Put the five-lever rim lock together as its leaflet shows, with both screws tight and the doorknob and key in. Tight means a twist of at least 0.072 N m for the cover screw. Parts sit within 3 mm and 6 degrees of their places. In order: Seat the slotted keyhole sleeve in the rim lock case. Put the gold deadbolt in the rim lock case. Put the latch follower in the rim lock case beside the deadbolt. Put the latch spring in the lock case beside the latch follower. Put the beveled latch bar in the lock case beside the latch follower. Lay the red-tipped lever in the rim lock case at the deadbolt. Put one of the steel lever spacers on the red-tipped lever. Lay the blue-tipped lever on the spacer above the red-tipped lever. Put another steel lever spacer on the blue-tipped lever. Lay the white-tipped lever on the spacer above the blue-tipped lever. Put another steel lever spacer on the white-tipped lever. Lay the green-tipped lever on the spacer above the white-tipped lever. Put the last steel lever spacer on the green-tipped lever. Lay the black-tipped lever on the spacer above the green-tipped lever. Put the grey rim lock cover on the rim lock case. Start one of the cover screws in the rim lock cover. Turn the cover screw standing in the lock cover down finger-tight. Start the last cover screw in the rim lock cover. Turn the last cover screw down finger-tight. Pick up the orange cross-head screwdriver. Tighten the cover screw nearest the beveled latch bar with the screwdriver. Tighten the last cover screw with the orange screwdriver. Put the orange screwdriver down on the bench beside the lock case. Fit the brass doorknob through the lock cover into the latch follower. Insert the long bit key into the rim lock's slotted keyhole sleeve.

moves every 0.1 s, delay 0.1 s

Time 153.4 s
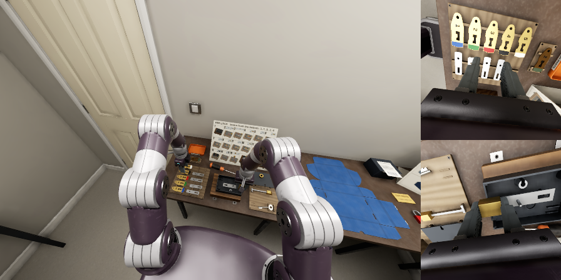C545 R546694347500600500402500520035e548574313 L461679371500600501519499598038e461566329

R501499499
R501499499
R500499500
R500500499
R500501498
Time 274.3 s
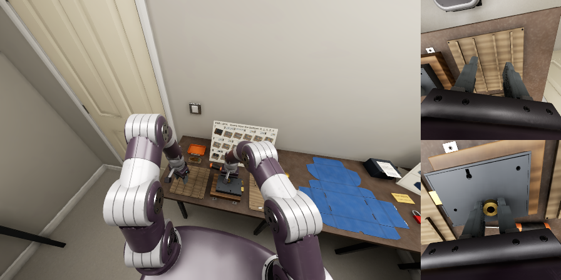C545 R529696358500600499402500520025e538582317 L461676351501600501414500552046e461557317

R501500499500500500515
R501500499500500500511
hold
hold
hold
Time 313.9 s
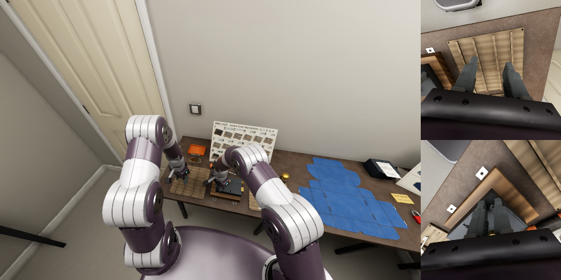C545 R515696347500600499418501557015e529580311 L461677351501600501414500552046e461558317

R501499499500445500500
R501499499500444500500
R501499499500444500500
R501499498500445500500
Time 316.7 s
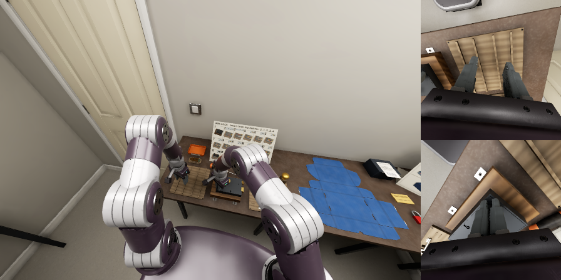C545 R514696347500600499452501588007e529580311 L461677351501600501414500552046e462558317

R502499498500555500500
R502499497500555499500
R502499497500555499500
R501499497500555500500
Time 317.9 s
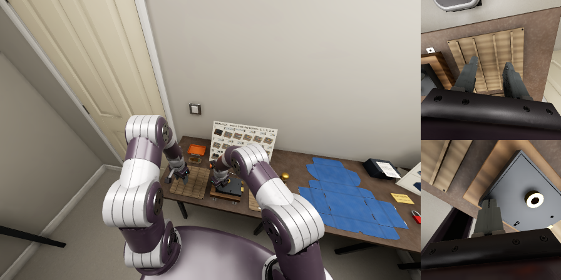C545 R514696347500600499580500559018e529580311 L461677351501600501414500552046e461558318

hold
hold
hold
hold
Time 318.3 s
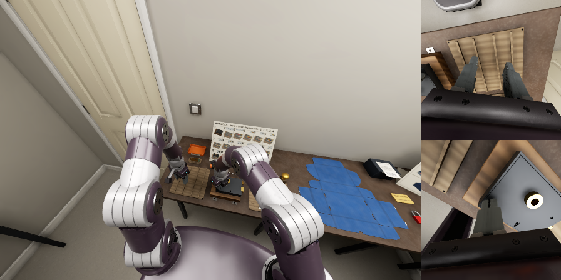C545 R515696348500600499581500559002e529580311 L461677351501600501414500552046e461558317

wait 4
R500497499500500500518
R500496499
hold
hold
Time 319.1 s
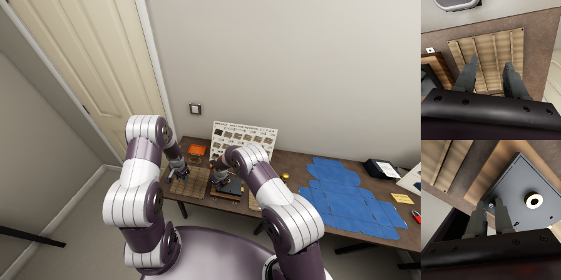C545 R514695348500600499581500559020e529579311 L461677351501600501414500552046e461558317

hold
R507490499501497500500
R516483499501491500500
R534486500500479500500
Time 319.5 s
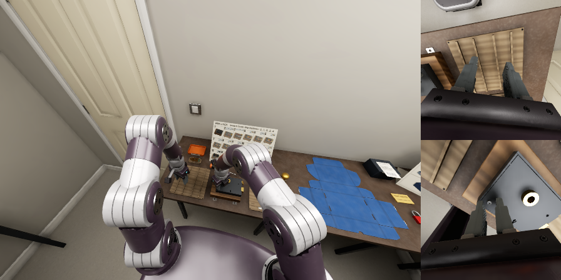C545 R516692348500600500578500562020e530578310 L461677351501600501414500552046e461558317

R551494501500467500500
R559499501500461500500
R561501501500460499500
R561501501500460499500
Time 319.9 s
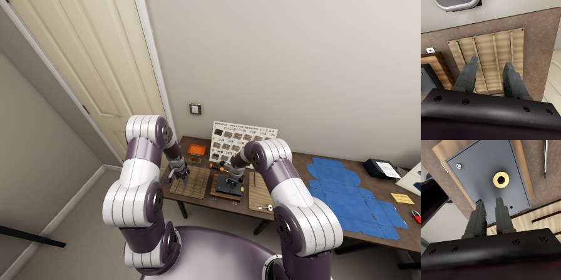C545 R540690349499600500533500594020e545573311 L461677351501600501414500552046e461558317

R561501501501460499500
R561501501501460499500
R561501501500460499500
R561501501500461499500
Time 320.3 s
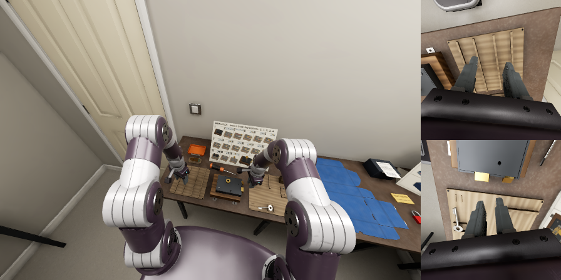C545 R566691350499600500474500597020e562574312 L460677351501600501414500552046e461558318

R561500502501460499500
R561500501500460499500
R561501501500460498500
R559503501501459498500
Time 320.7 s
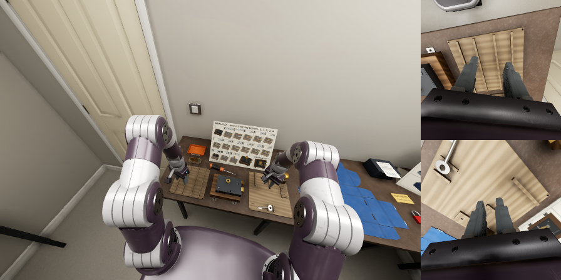C545 R592691351498600500424499565020e577577311 L460677351501600501414500552046e461558317

R556506501501459499500
R547514501500468499500
R536521501500478498500
R522522500501489498500
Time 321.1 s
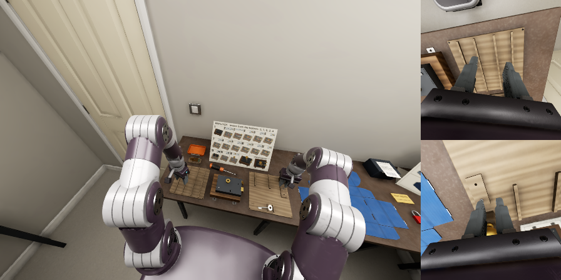C545 R612697351498600499403499523020e589587311 L460677351500600501414500552046e460558317

R510519500501496499500
R502511499
hold
hold
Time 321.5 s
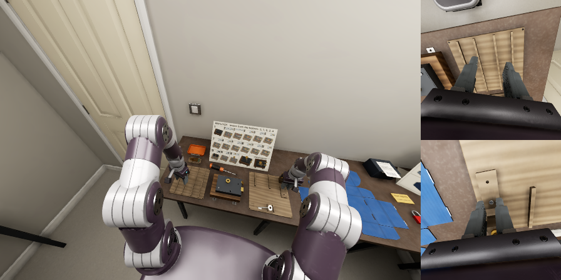C545 R614703351499600500402499519020e591592312 L460677351500600501414500552046e461558317

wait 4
R499499500
hold
R499499499
hold
hold
R499504499 Le500503497
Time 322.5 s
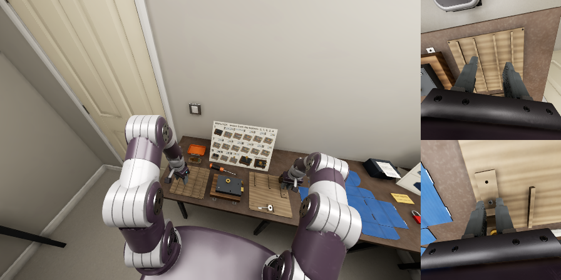C545 R614703352499600500402499519020e591592312 L460677351500600501414500552046e461558317

R500509499500501499500
R500510499
R500507500
R499505500
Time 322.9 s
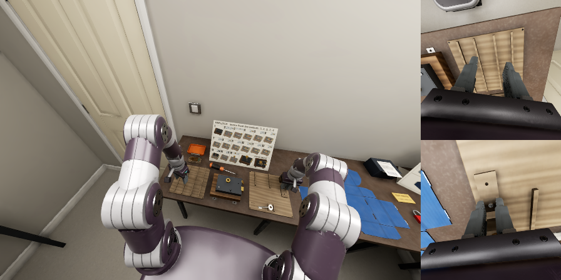C545 R614705352500600500402500520020e591594313 L460675351500600501414500552046e461557316

hold
hold
R500499498500500500480
hold
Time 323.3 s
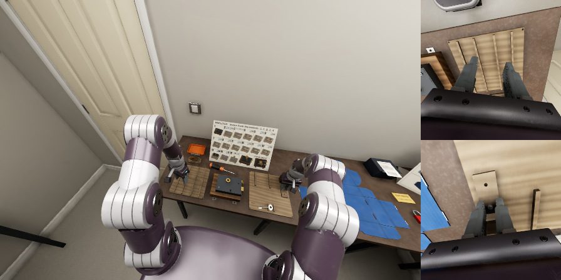C545 R614706352500600500402500520020e591594313 L460676351500600501414500552046e461557316

hold
hold
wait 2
R499486499
R498472499500499500500
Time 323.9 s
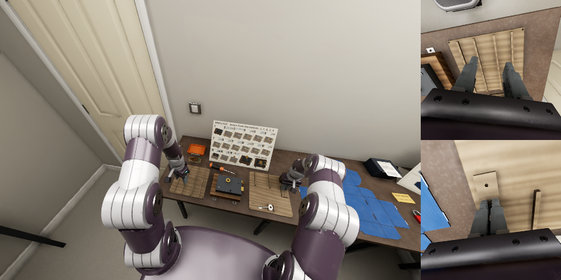C545 R614705351500600500402500520008e591593312 L460676351500600501414500552046e461557316

R494459499500497500500
R488454499500491500500
R478466499499475500500
R469484500499460500500
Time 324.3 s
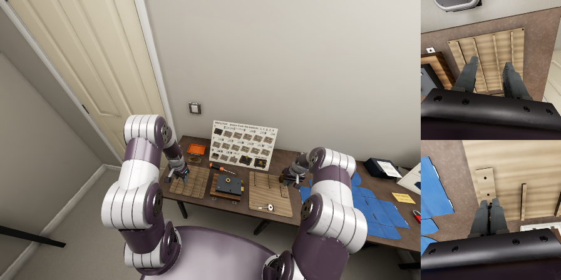C545 R611689352501600501400500509008e586579309 L460676351500600501414500552046e461557317

R463495501499452500500
R460498501499450500500
R459499501500450500500
R459499501500450500500
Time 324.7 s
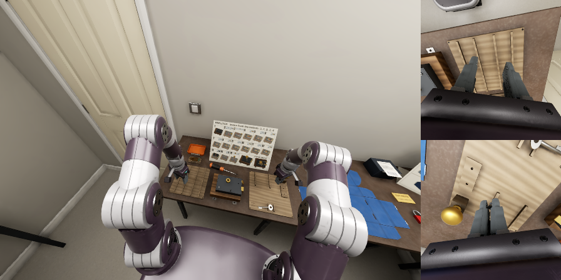C545 R595686352501600500419500442008e576575310 L460676351500600501414500552046e461557316

R459499500499451500500
R460499500499451501500
R460499501500451501500
R459500500500450501500
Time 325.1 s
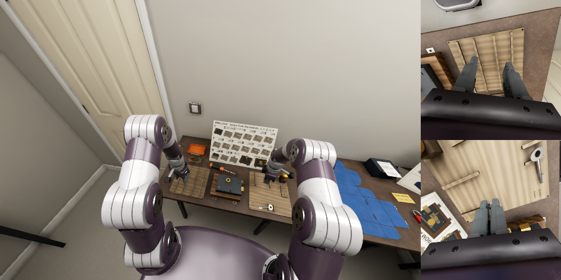C545 R578686353501600499479499402008e566573311 L460676351500600501414500552046e461557317

R459500500500450500500
R459499501500451500500
R460499501500451501500
R460499500500451501500
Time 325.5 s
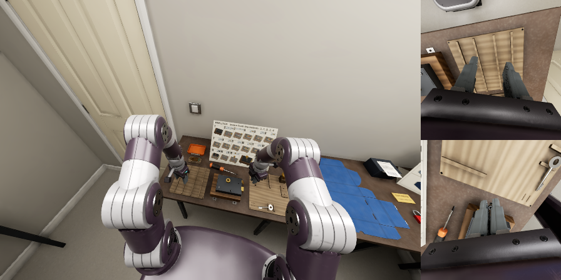C545 R560687354501600499551499414008e556572312 L460676351500600501414500552046e461557316

R463500500500454501500
R468502500500458501500
R479505500500473501500
R489508500500488500500
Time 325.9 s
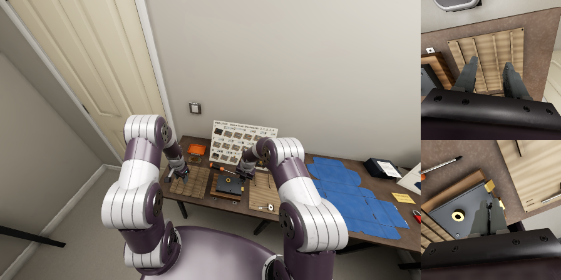C545 R546687354501600499593499463008e548574312 L461676351501600501414500552046e461557316

R496510500500496500500
R500510500
R501506499
hold
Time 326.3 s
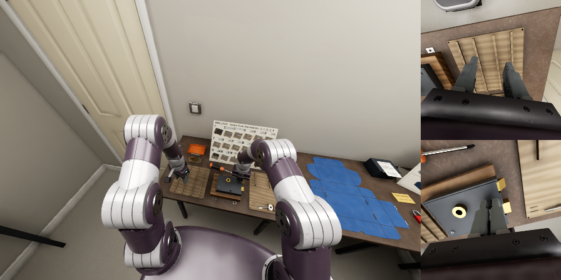C545 R544692354501600499595499468008e547577314 L461676351501600501414500552046e461557316

hold
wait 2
R501499499
R502499499
hold
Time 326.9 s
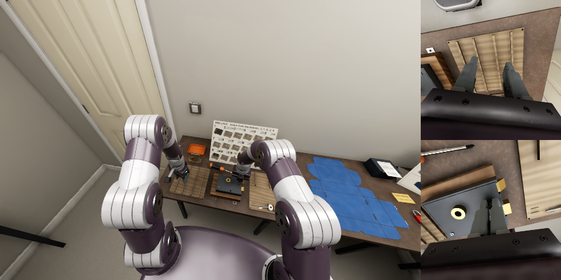C545 R544692354501600499595499468008e547577314 L461676351501600501414500552046e461557316

hold
hold
R500500499
hold
R501501499
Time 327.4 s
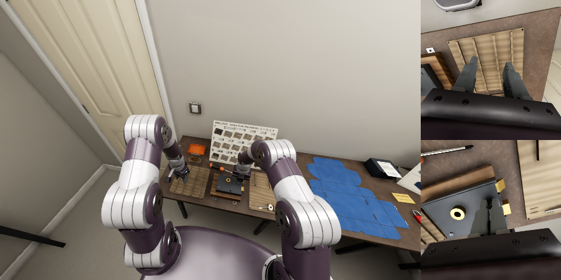C545 R544692354501600499595499468008e547577314 L461676351501600501414500552046e461557316

hold
hold
R499500499
R500500498
hold
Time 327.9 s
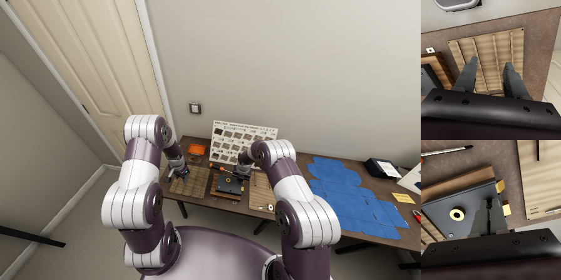C545 R544693354501600499595499468008e547577314 L461676351501600501414500552046e461557316

hold
R500500498
hold
R501500498
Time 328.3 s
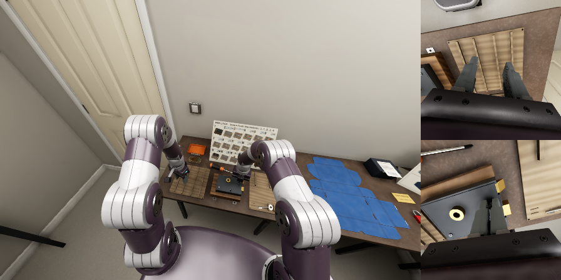C545 R544693354501600499595499468008e547577314 L461676351501600501414500552046e461557316

R501501499
hold
R500501499
hold
hold
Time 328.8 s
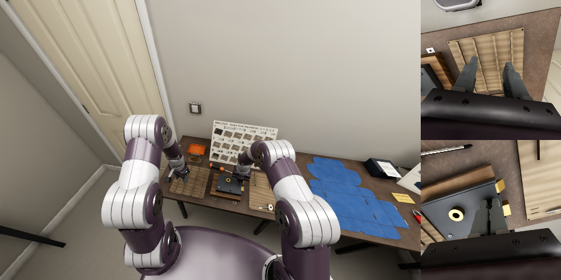C545 R544693354501600499595499468008e547578315 L461676351501600501414500552046e461557317

R500498499
R500495499
R500495499
hold
hold
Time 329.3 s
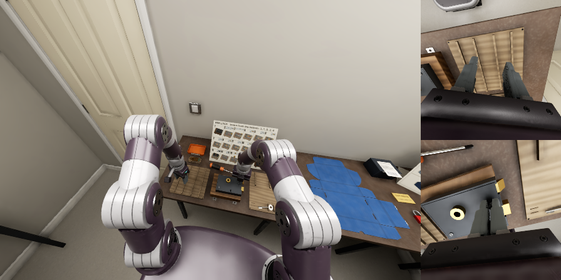C545 R544692354501600499595499468008e547577314 L461676351501600501414500552046e461557316

hold
hold
R500500500
hold
R500500500500500501500
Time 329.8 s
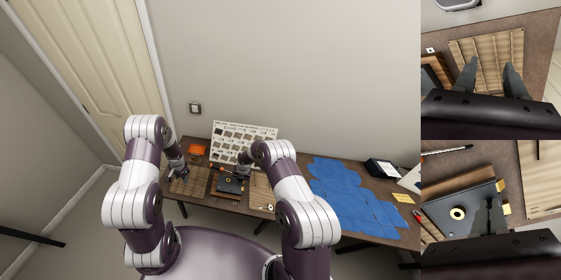C545 R544692354501600499595499468008e547577314 L461676351501600501414500552046e461557316

R500500499
R501500498500500500500
hold
R499500498
